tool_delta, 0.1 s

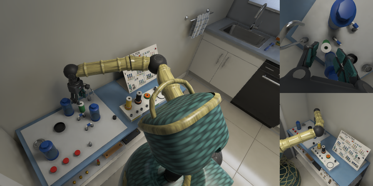R -309 832 673, 0 100 0, -35 0 -94, 56. Camera 986, 8 73 67, 99 -11 0

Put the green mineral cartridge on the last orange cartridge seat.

R500500505500500500500
